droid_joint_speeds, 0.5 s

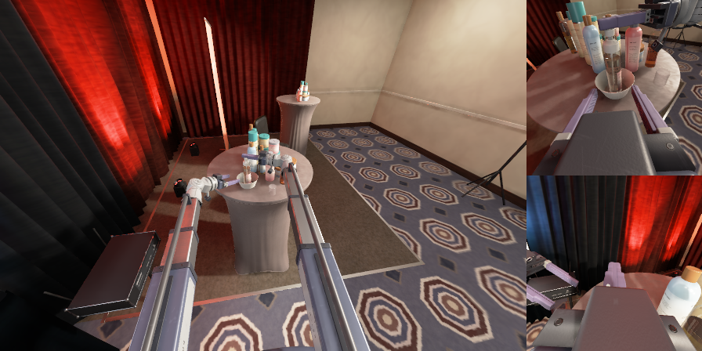R joints 7 189 179 89 -69 -89, 921 -46 210, 46 89 -2, 89 -46 0, 0. L joints 1 98 123 60 -49 -70, 829 29 126, 67 -64 -37, -69 -72 0, 64. Torso joints 794. Camera 45 -14 691, 80 -13 -58, -16 -99 0

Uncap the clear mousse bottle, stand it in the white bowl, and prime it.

[0.00, 0.001, 0.001, -0.04, 0.00, 0.01, 1.00, 0.02, -0.004, -0.004, 0.01, -0.01, -0.01, 0.20, -0.001]
